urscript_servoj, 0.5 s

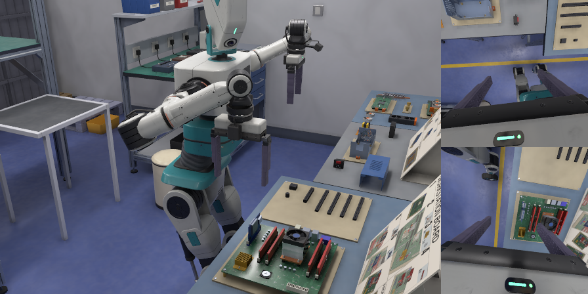R joints 104 95 -76 115 -79 115 -63, 303 -470 211, 2 0 -100, 100 -9 2, 128. L joints 114 45 -77 123 -59 105 -96, 308 163 258, 0 0 -100, 0 -100 0, 128. Torso joints 365. Base. Camera 643 -1477 756, -34 85 -40, 93 36 -2
servoj([1.8142, 1.6567, -1.3311, 1.9987, -1.3855, 2.0023, -1.0978]) # right
rq_move(0) # right
servoj([1.9866, 0.7889, -1.3435, 2.1492, -1.0236, 1.8240, -1.6749]) # left
rq_move(0) # left
set_torso([0.365])
set_base([0.000, 0.000, 0.0000])

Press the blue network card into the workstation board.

halt
